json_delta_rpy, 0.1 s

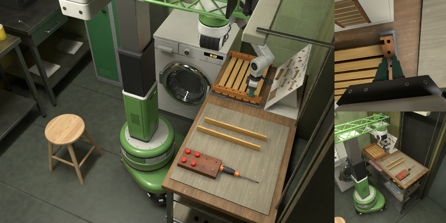R 553 202 940, 0 0 -100, 3 -100 0, 15. Base. Camera 673 -1288 2311, -28 62 -73, 91 40 -1

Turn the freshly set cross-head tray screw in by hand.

{"arm": {"rotation": {"roll": 0.0, "pitch": 0.0, "yaw": 11.2}}}
